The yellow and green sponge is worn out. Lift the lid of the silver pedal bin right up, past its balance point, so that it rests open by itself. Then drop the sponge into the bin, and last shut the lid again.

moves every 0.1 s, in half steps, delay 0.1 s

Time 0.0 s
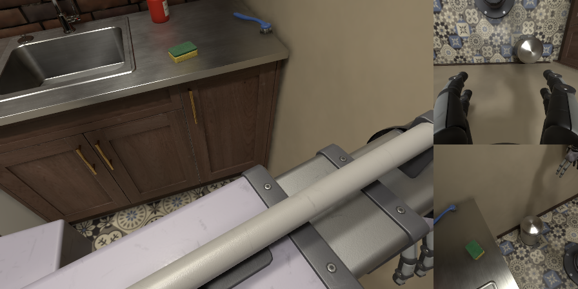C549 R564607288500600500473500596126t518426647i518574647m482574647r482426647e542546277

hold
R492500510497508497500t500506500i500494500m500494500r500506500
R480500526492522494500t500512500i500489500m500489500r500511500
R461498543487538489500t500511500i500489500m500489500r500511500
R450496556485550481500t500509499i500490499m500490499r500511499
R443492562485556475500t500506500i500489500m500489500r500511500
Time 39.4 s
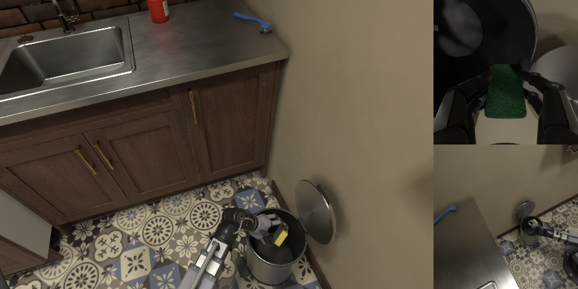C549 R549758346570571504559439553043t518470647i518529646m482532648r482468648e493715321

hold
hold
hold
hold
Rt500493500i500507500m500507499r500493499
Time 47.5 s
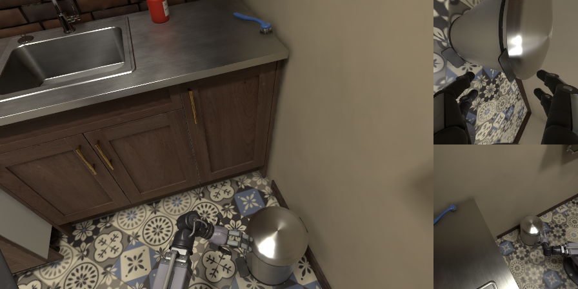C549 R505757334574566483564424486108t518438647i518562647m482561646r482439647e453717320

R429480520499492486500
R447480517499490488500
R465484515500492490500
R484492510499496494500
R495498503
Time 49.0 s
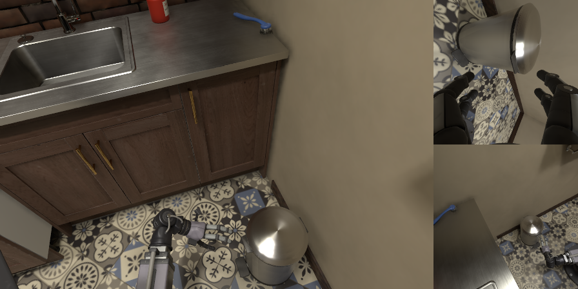C549 R491752339581557487557418491108t518438647i518562647m482562646r482439647e440717322

done
